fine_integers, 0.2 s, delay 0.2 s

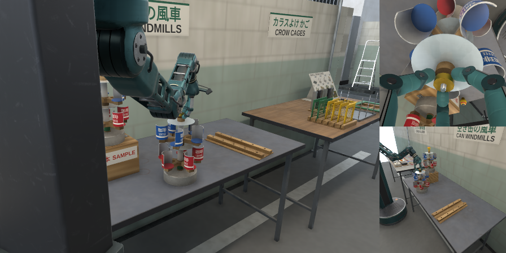R 678 156 314, 0 24 -97, -100 1 0, 28, tips 0 -21 152, 20 11 153, -19 11 153. Base. Camera -356 -364 643, 86 40 -32, 43 -90 2
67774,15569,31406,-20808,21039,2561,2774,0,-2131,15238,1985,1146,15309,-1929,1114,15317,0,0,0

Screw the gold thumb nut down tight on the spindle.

67760,15582,31435,-20622,21218,2547,887,0,-736,14518,-31,37,14094,167,-142,14048,-1,0,-1
